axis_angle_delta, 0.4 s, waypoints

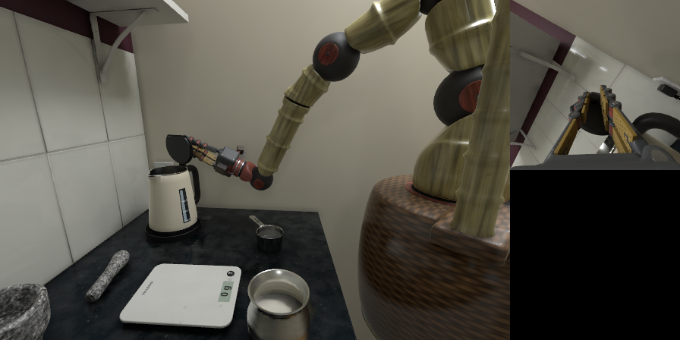R 700 309 287, 65 63 42, 64 -15 -76, 22. Camera -79 620 400, 77 -59 -25, -61 -79 -1

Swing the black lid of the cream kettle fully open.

position: 0.0 -0.3 -0.2; rotation: 0.85 0.46 -0.25 2.0; gripper: 2.0
